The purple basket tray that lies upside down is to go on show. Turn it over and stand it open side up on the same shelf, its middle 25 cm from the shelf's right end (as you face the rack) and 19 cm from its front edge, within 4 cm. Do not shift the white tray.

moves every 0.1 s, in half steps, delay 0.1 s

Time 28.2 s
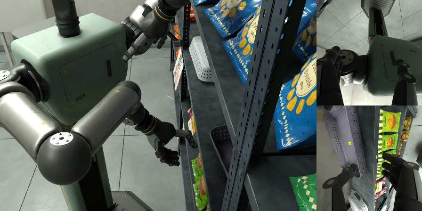C538 R516682420567574504426567493059t500461645i523538646m500538647r477538647e453608348 L484612464454584530442497419126t500576645i523426647m500426647r477426647e532557527

hold
hold
hold
hold
hold
hold
hold
R497498500
done
